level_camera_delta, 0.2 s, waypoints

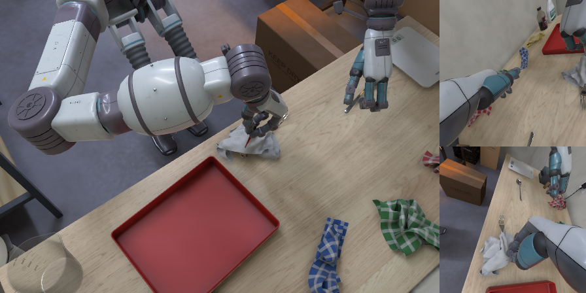R 79 816 526, -33 94 -9, 90 34 27, 0, tips 20 55 151, 31 58 153, 6 62 153. L 367 794 626, 1 100 -1, -10 1 99, 0, tips 83 -118 98, 33 -101 130, 7 -105 138. Base. Camera 1790, 0 87 50, 100 0 0

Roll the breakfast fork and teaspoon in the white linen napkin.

R500500500t504514495i498492496m500495498 L500500500t500500500i500500500m500500500 B500500500
